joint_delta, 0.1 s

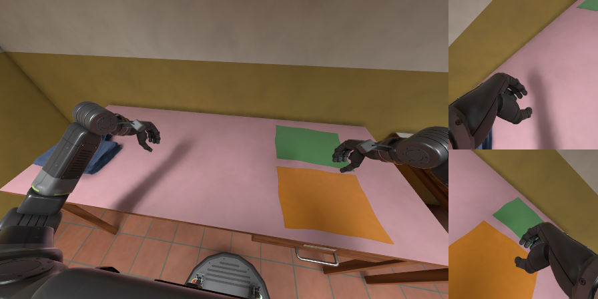R joints 50 74 -45 114 66 -65 33, 460 -345 996, -1 5 -100, 100 10 0, 29, tips 15 25 124, 21 69 125, 4 69 125, -13 70 121, -28 72 110. L joints 24 53 -3 115 55 -87 19, 453 355 999, 0 -5 -100, -100 8 0, 29, tips 15 -24 124, 21 -69 125, 4 -69 125, -13 -69 121, -28 -71 109. Torso joints 327. Base. Head 9 46. Camera 79 11 1419, 68 10 -73, 15 -99 0

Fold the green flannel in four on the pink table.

R500499500501499499501500t500500500i500500500m500500500r500501500l500500500 L499500501500501501499499t500500500i500500500m500499500r500500500l500500500 B506444501 E501500
